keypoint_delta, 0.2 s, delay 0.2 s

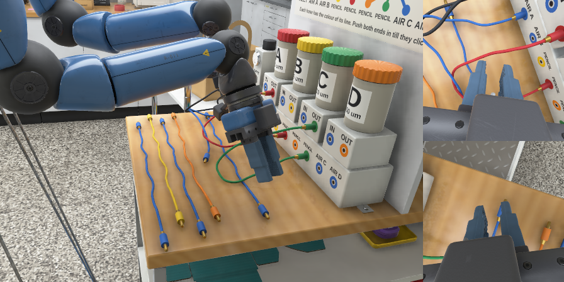R 118 331 534, 37 85 -38, -72 0 -70, 21. L 59 286 825, 24 85 48, 95 -11 -28, 21. Base. Camera 415, 2 46 89, 100 -5 0

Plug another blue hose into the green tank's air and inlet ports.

R508516512481501474468501491 L488524538455503525451498501 B500500500
